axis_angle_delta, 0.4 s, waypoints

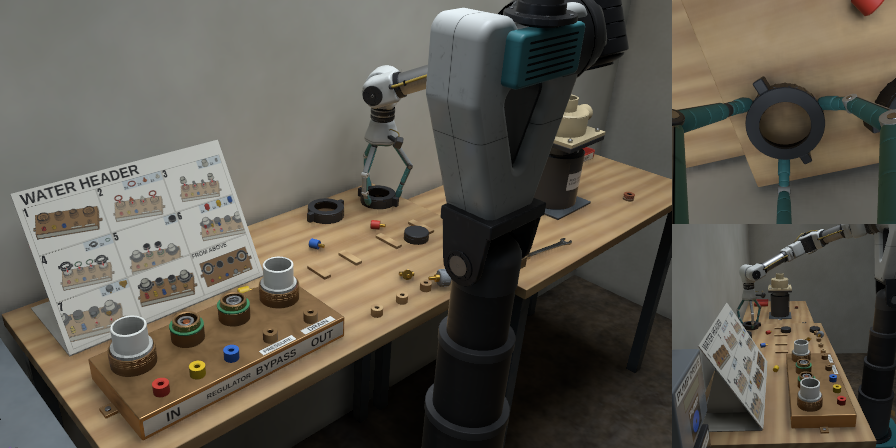R 622 -381 23, 0 0 -100, 70 72 0, 84, tips 0 -47 199, 43 25 199, -42 24 199. Base. Camera -527 756 787, 67 -58 -47, -65 -76 1

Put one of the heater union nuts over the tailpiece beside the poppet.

position: -1.2 1.7 6.2; gripper: 6.9; thumb: 0.0 1.6 -0.2; index: -2.2 -1.3 -0.4; middle: 2.2 -1.4 -0.4
base: 0.0 0.0 0.0
